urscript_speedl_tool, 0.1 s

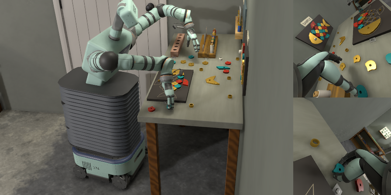R 64 885 1455, 0 100 0, 2 0 -100, 28, tips 13 20 104, 18 59 105, 3 61 105. L 231 814 2002, 0 100 0, -46 0 89, 81, tips 13 10 103, 18 -89 104, 3 -90 105. Base. Camera 897, -3 50 87, 100 6 0

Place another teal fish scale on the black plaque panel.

speedl(in_tool([0.002, 0.004, -0.002, 0.00, 0.00, 0.00]), a=5) # right
rq_move(215) # right
set_thumb([-0.008, 0.013, -0.005]) # right
set_index([-0.009, -0.015, -0.004]) # right
set_middle([0.000, 0.000, 0.000]) # right
speedl(in_tool([0.000, 0.000, 0.000, 0.00, 0.00, 0.00]), a=5) # left
rq_move(0) # left
set_thumb([0.000, 0.000, 0.000]) # left
set_index([0.000, 0.000, 0.000]) # left
set_middle([0.000, 0.000, 0.000]) # left
set_base([0.000, 0.000, 0.00])
